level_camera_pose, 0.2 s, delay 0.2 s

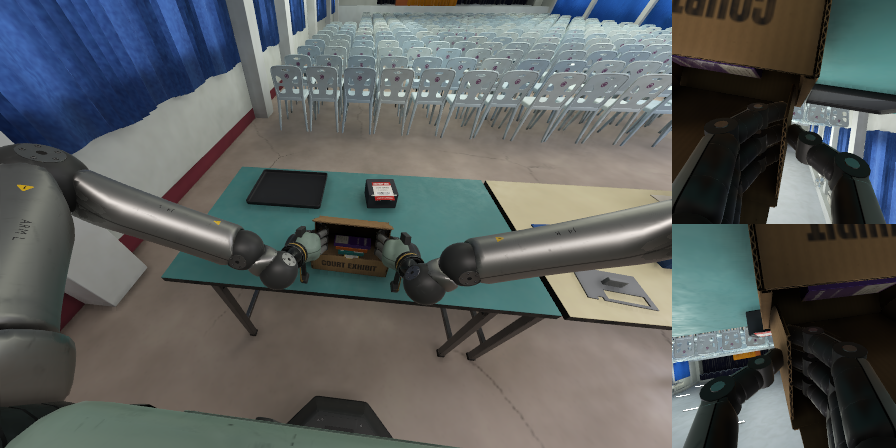R 151 497 420, -7 48 88, -99 -10 -3, 0, tips 0 -8 144, 23 8 147, 0 7 146, -23 6 146. L -58 498 444, 25 48 84, -97 10 22, 0, tips 0 10 144, 23 -5 146, 0 -5 146, -23 -5 146. Base. Head 6 46. Camera 630, 0 72 70, 100 0 0
R538624355493548588401490497000t500500500i500500500m500500500r500500500 L486625361525548584403510522000t500500500i500500500m500500500r500500500 B500500500 E500500

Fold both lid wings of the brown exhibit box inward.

R537624355493548587400491497000t500499500i500501500m500501500r500501500 L486624361525548584403510523000t500476486i500517491m500511494r500511495 E499500
